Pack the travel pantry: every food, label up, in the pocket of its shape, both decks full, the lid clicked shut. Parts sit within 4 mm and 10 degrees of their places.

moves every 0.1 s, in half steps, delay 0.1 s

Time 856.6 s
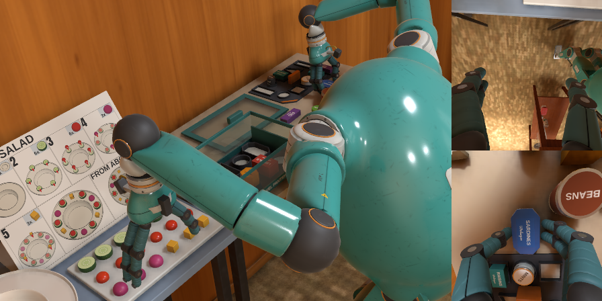C533 R554731682520598491432508427045t500468645i512531646m488531646e612654667 L453676443501600499567500575126t500575645i512426647m488426647e512651415

Rt500499500i500495500m500496500
Rt500504499i500497499
Rt500513497i500491498m500491498
R500496500t500522493i500487496m500486496
R501482497t500521493i500486496m500485496
R502460495t500520494i500485496m500484496e505480497
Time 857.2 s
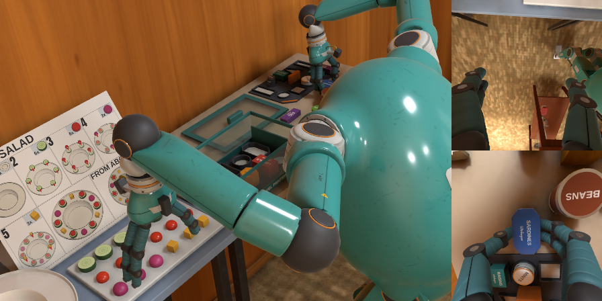C533 R554730682520598491432508427039t500472645i512528646m488528646e612654667 L453676443501600499567500575126t500575645i512426647m488426647e512651415

R500434488t500518495m500485496
R497416479501500497500t500517495i500486496
R491408468t500516496i500487497m500486497
R485408460502500499500m500487497
R477414451503500498500t500515496
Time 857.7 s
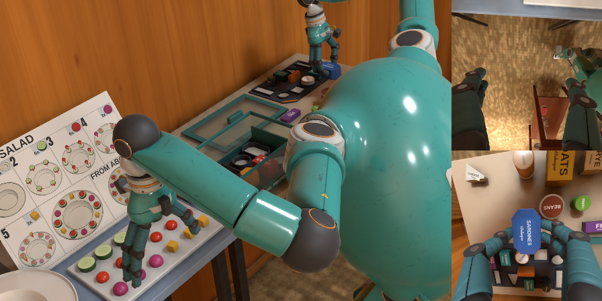C533 R553710677521597492432509427039t500472645i512528646m488528646e614648665 L453676443501600499567500575126t500575645i512426647m488426647e512651415

R470420443502500496500i500488497
R465428437502498495500t500514496m500488497e463472500
R460434433502500496500i500489497
R452442428502500496500
R450450425502500496500
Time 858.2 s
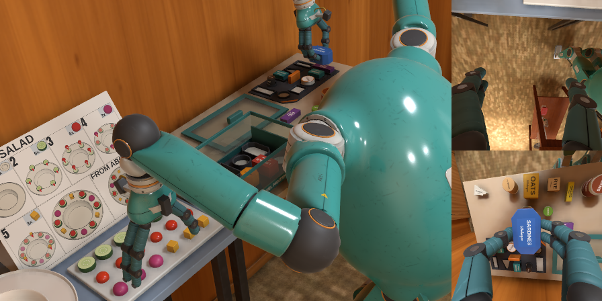C533 R545689660524597496433514427039t500472645i512528646m488528646e607641665 L453676443501600499567500575126t500575645i512426647m488426647e512651415

R447458422504500495500
R443466420504498495500e424464488
R442476418502498496500e420452476
R440482419504500495500
R438492418504500495500
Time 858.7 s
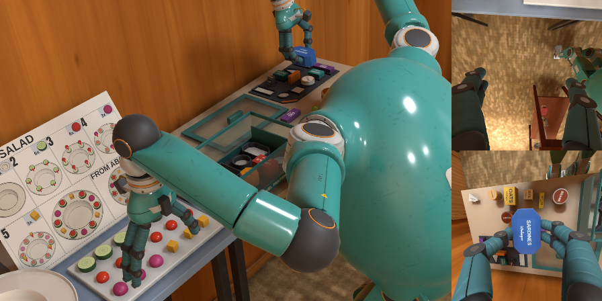C533 R530680638528596501434520427039t500472645i512528646m488528646e587632662 L453676443501600499567500575126t500575645i512426647m488426647e512651415

R436502419502500496500
R434512420502500496500e410488463
R435520422505498497500
R436532428505498497500
R438544434502500496500
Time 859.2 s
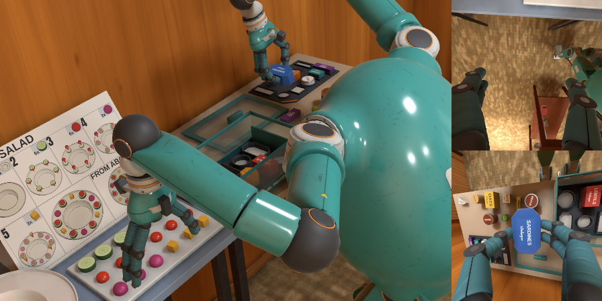C533 R513682616533594506436527428039t500472645i512528646m488528646e560628652 L453676443501600499567500575126t500575645i512426647m488426647e512651415

R438558443502500496500t500513496m500489497
R443568452503500498500e431530459
R451578461503500498500i500489498e440536463
R457586474e448544469
R463590487e459550480
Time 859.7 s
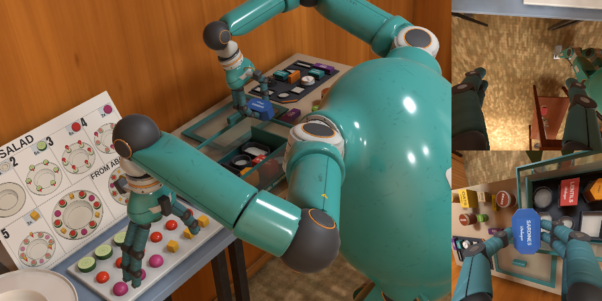C533 R497701602536593509437531429039t500472645i512528646m488528646e539636640 L453676443501600499567500575126t500575645i512426647m488426647e512651415

R470586496500498500500e469550485
R482572501
R488546502501500502500
R495524503
hold
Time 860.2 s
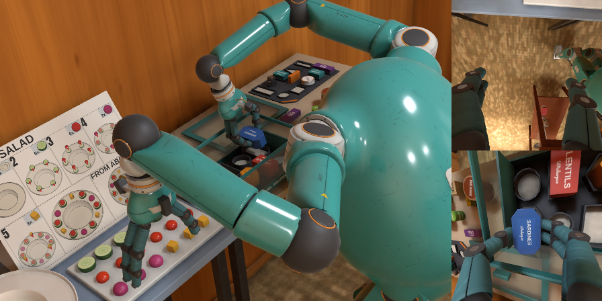C533 R491720601537593509437532429039t500472645i512528647m488528646e531648636 L453676443501600499567500575126t500575645i512426647m488426647e513651415

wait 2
R500500500
R501502502
R502506503
R502508503501500502500
R503510501
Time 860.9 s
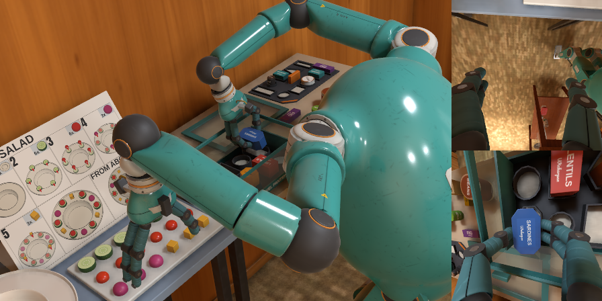C533 R491720602536593509437532429039t500472645i512528647m488528646e531649637 L453676443501600499567500575126t500575645i512426647m488426647e512651415

R503510501
R501512502
R501512502
R500510500
R500510500
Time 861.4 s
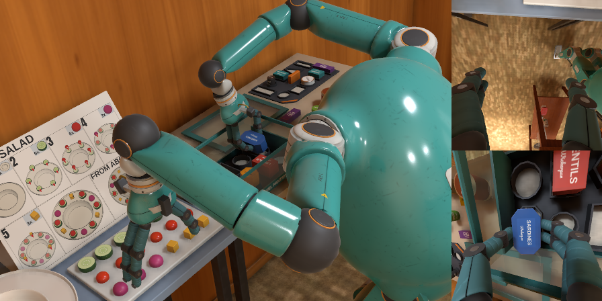C533 R492724602536593510437531429039t500472645i512528647m488528646e531651637 L453676443501600499567500575126t500575645i512426647m488426647e512651415

R500510500
R500510500t500512497i500490498
R500508500t500506499i500495499m500495499
Rt500499500i500501500m500501500
R500502500t500498500i500502500m500502500
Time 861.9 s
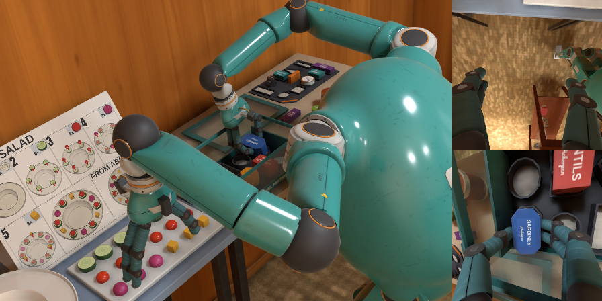C533 R492726602535593510437531429039t500472645i512528647m488528646e531652637 L453676443501600499567500575126t500575645i512426647m488426647e512651415

Rt500497500i500503500m500503500
Rt500497500i500503500m500503500
Ri500503500
Rt500498500
hold
hold
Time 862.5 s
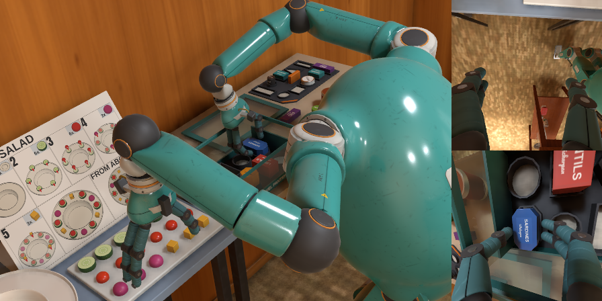C533 R492727602535593510437531429048t500467645i512533647m488532647e531653637 L453676443501600499567500575126t500575645i512426647m488426647e512651415

R500496500
R500480500
R500460500e502472496
R500434500e510456497
R502412503t500496500i500504500m500504500
R509402516499500503500t500487500i500512500m500513500
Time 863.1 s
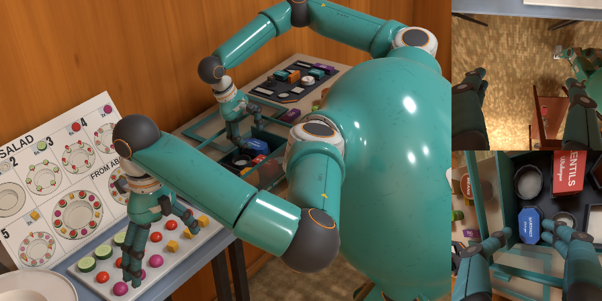C533 R492718602535593510437531429048t500467645i512533647m488532647e532647637 L453676443501600499567500575126t500575645i512426647m488426647e512651415

R519410530498500505500t500483500i500516500m500517500
R536434555497498511500e569456548
R550466575495496516500
R554500584495496519500
R557526585495496519500
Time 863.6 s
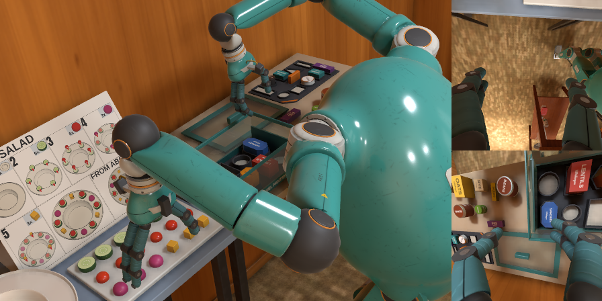C533 R499698614527596508436524427081t500450646i512548647m488549647e548635648 L453676443501600500567499575126t500575645i512426647m488426647e513651415

R555542581495496516500e601520560
R550550577495498516500e598522548
R549558574495498516500
R547560570495496516500
R543570563495496512500
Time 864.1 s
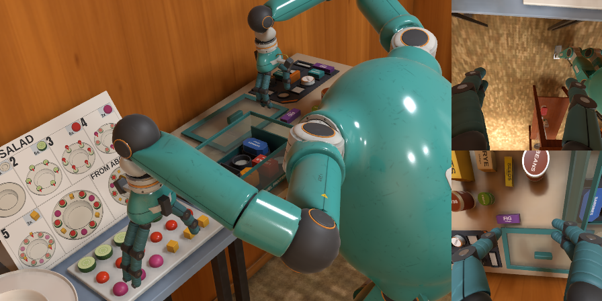C533 R513709636509600503435509424082t500450645i512549647m488549647e575641664 L453676443501600500567500575126t500575645i512426647m488426647e513651415

R538568555497498511500
R526558538498498508500
R515542522498498505500
R505524509
R501508502
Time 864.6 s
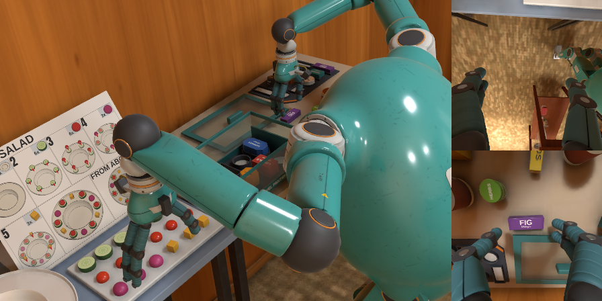C533 R521726648500600500437500422082t500449645i512549647m488549647e591650668 L453676443501600500567500575126t500575645i512426647m488426647e513651415

hold
hold
R501510497500502500500
R500522496e491504500
R498526497500502500500e491502500
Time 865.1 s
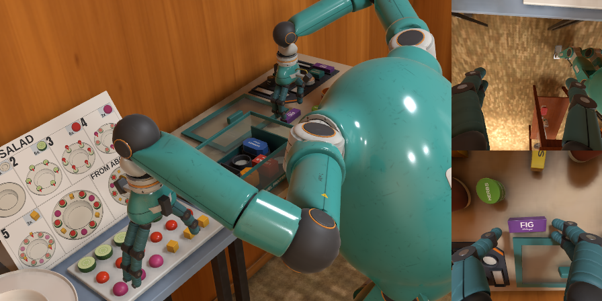C533 R521729648500600500436500423082t500449645i512549647m488549647e591651668 L453676443501600499567500575126t500575645i512426647m488426647e513651415

R499522498t500506500i500496500m500496500e494508501
R500518500i500490500m500490500
R500516500i500496500m500495500
Ri500495500m500495500
R500502500i500497500m500496500
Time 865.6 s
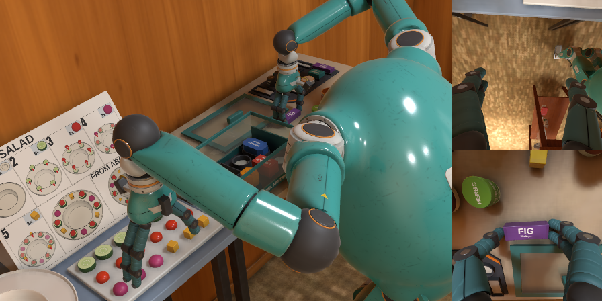C533 R521734648500600500436500423071t500455645i512543647m488543647e590653669 L453676443501600499567500575126t500575645i512426647m488426647e512651415

Rt500502500
Rm500497500
Rt500511499i500492499m500492499
Rt500520497i500485498m500486498
R501496502t500521497i500484498m500484498
R499480503500502500500t500521497i500483498m500483498
R496462509500508500500t500518498i500485498m500485498
R489448525500526500500t500516498i500487498m500486498
R484442541500542500500t500514499i500488499m500488499
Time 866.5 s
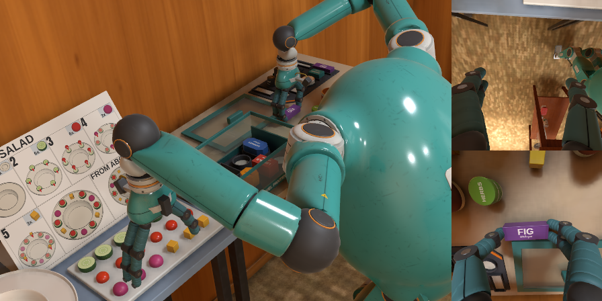C533 R521730649500600500434500425066t500457645i512540647m488540646e590651668 L453676443501600499567500575126t500575645i512426647m488426647e512651415

R479452553500552500500t500513499i500489499m500489499
R480468557500556500500e491486496
R478482558500558500500t500512499i500490499m500490499
R478490558502558499500
R478500558501558497500
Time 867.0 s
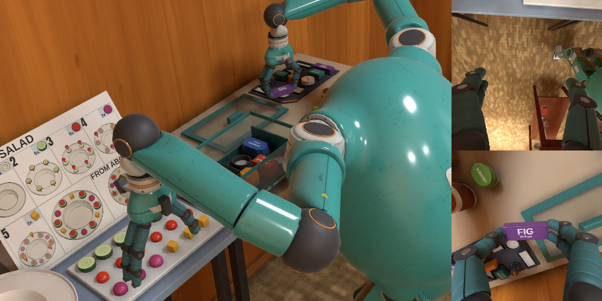C533 R515718663499600500406499465067t500456645i512540647m488540646e589647667 L453676443501600500567500575126t500575645i512426647m488426647e513651415

R477500557500558500500
R477504557501556502500
R478508558503556501500e473504497
R478514558502558499500e468506495
R478516558501558502500e469514497
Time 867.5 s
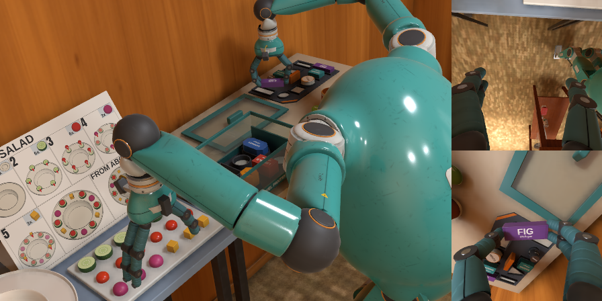C533 R509719679500600500402500520067t500456645i512540647m488540646e582650667 L453676443501600499567500575126t500575645i512426647m488426647e512651415

R479524556501556502500e466520496
R481530552500552500500e460522495
R485532538502538499500
R492532523502524499500
R497518511
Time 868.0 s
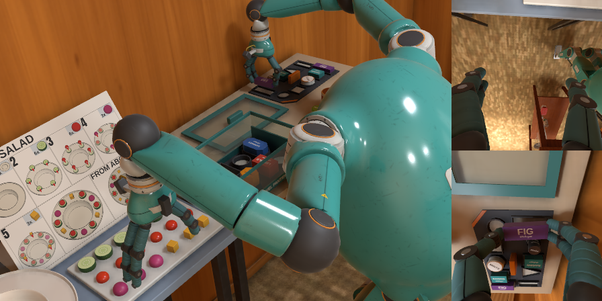C533 R503726693500600499423501564067t500456645i512540647m488540646e571655666 L453676443501600499567500575126t500575645i512426647m488426647e512651415

R500506504501502502500
hold
R500500500
hold
R497502499502500499500
R497504499503500498500
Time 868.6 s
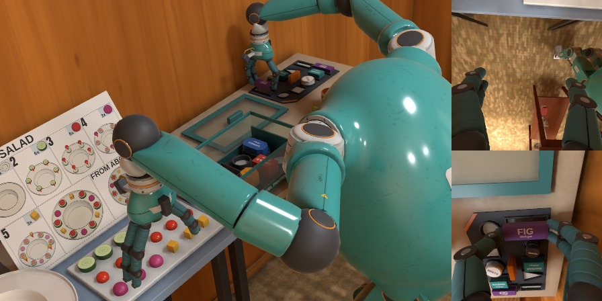C533 R502728695500600500426500567067t500456645i512540647m488540646e570657666 L453676443501600499567500575126t500575645i512426647m488426647e512651415

R497506499502498496500
R497508499502498496500
R499512498
R500512500
R500510500t500509499i500493499m500493499
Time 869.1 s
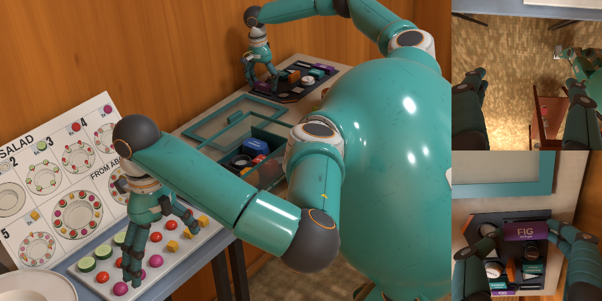C533 R502730694502600502426500567067t500456645i512540647m488540646e569657665 L453676443501600499567500575126t500575645i512426647m488426647e512651415

R500506500t500503500i500498500m500497500
Rt500499500i500501500m500501500
Rt500498500i500502500m500502500
Rt500497500i500504500m500504500
R500502500t500497500i500504500m500504500
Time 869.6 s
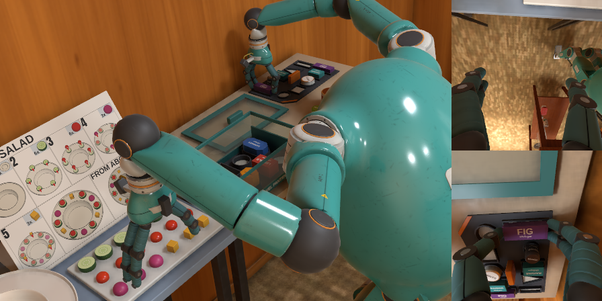C533 R502732694502600502426500567070t500454645i512541646m488541646e569658665 L453676443501600499567500575126t500575645i512426647m488426647e512651415

Ri500504500
Rt500499500i500503500
hold
hold
R502482499t500509500i500491500m500491500
R505464493500496500500t500513500i500488500m500488500
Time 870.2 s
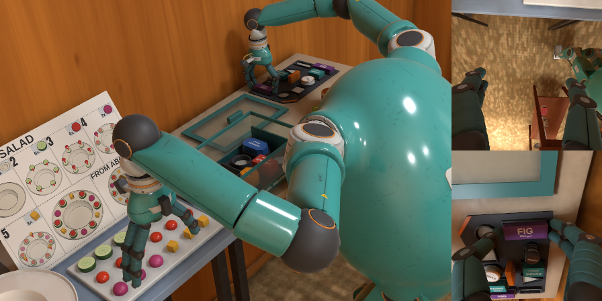C533 R502732694502600502426500567076t500452645i512546646m488545646e569658665 L453676443501600499567500575126t500575645i512426647m488426647e512651415

R518446479500488500500i500488500m500488500
R531440462500478500500t500512500i500489500m500490500
R541446451498472501500t500505500i500496500m500496500
R546462444498468501500t500502500i500498500m500497500e564462503
R549476440498468501500t500504500i500497500m500497500
